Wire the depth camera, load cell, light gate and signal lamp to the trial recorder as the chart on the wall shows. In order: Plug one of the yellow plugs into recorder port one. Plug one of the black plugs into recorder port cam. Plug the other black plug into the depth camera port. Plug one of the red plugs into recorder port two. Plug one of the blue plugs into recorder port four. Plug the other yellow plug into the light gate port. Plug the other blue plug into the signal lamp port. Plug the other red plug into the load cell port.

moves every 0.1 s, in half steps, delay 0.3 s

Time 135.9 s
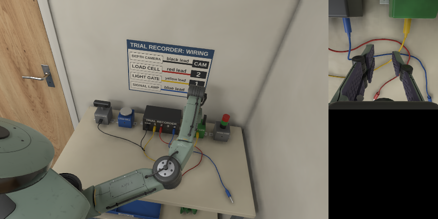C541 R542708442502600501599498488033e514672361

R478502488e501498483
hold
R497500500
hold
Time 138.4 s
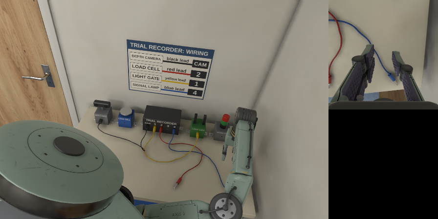C541 R588707408500600500596500472033e558669326

R498502483500530500500
R497504473500552500500
R497504470501566501500e494490467
R496504472501574501500e491484467
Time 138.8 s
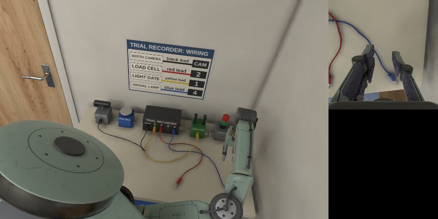C541 R588707408500600500595500468033e558669326

R496502472500580500500e490484468
R495504474500580500500e491486473
R495506474499580501500e490486474
R497504476499578501500e490484477
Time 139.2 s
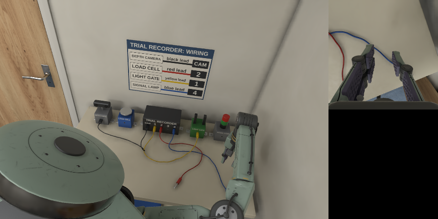C541 R587708402500600501573500432033e557667319

R497504476500580500500e488482475
R497504476501578501500e488482475
R497504476501580501500e485480475
R495506477500580500500e491492478
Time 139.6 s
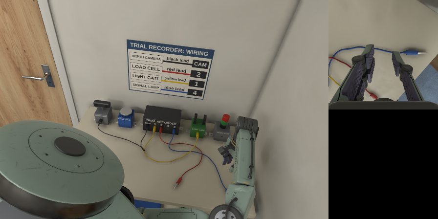C541 R586709397500600500524500403033e555664314

R495506477500580500500e498510477
R495508477500578500500
R498510474500578500500
R497512476500578500500e497512476
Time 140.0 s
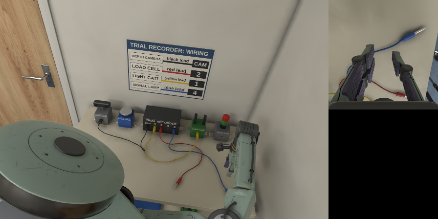C541 R585710392500600500468500405033e552661309

R497514476501576501500e498516474
R497518479501564501500
R498520480499554501500
R498524486499534501500
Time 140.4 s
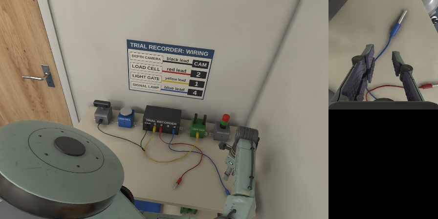C541 R585712387501600500422501437033e551662304

R499526493500514500500
R499518496
R499506499500500500500
R500500500
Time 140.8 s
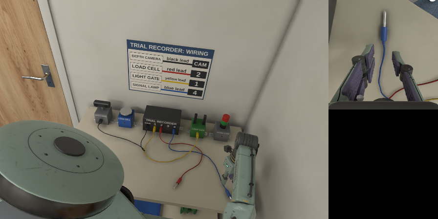C541 R584716383500600500404500470033e550664300

hold
R501502499
R503512492
R506524483
R507536478500502500500
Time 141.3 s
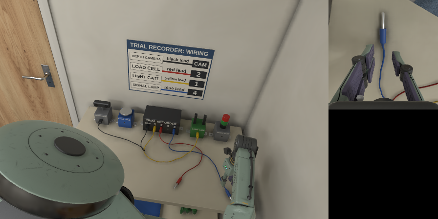C541 R584719383500600500404500472033e551665299

R506540480500502500489
R505536487e498510486
R502526496
R500514500
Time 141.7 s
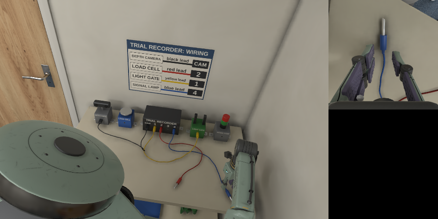C541 R585723380500600500404500472033e550667297

hold
hold
R499498499500500500478
hold
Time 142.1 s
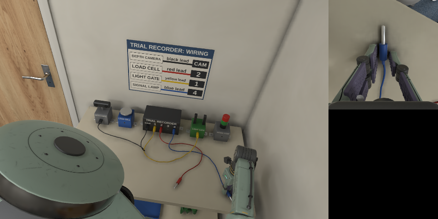C541 R585729378500600500404500473022e550669295

R500500500
hold
hold
hold
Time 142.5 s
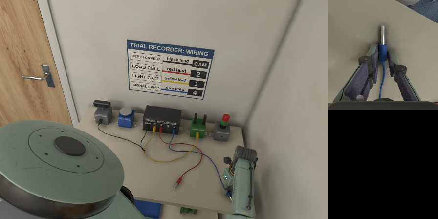C541 R585729378500600500404500473014e550669295

hold
hold
hold
hold
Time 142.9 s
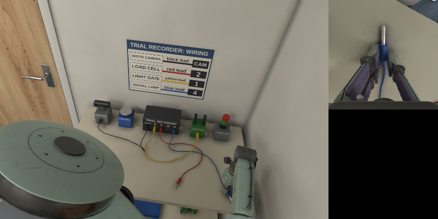C541 R585729378500600500404500473013e550669295

R500478500500496500500
R500456503500486500500
R501436513500464500500
R502432526500442500500
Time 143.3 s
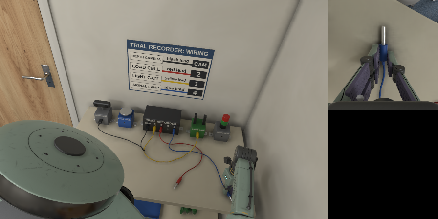C541 R585728378500600500404500472013e550669295

R504440540500428500500e511488542
R502454550500424500500e515492552
R503472557500422500500e519502556
R503484560500420497500e522510559
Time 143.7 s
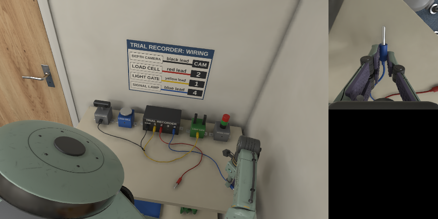C541 R586716382500600500416500445013e551666298

R503494557499422499500e518512555
R503498557500420500500e516516553
R505500555500420500500e515516554
R503500554501422499500e512514551
